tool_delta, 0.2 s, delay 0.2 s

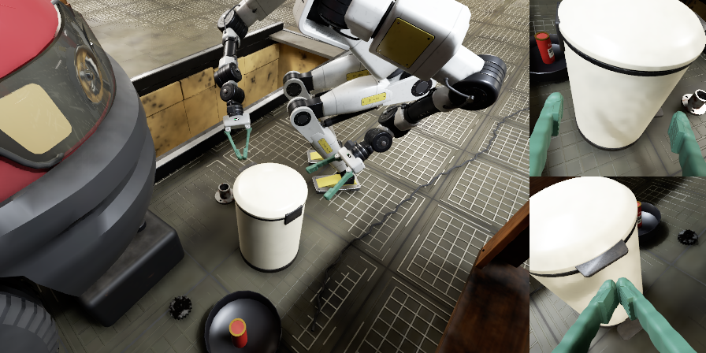R -84 726 833, 16 58 -79, -98 4 -17, 0. L 191 758 729, -79 54 -29, -35 0 94, 124. Camera 1083, 0 71 71, 100 0 0

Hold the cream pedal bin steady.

R487501509 L486500508
